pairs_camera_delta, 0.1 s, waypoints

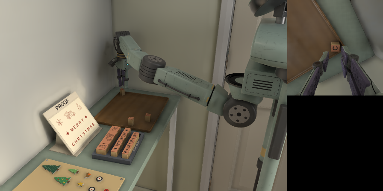R -105 -63 1483, 0 91 42, -62 -33 71, 28. Base. Camera 633, 0 -91 -42

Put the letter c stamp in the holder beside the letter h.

position x=+0 y=+4 z=+2 rotation rx=+0.3 ry=-0.3 rz=+0.2 | base forward=+0 left=+0 turn_left=+0.0
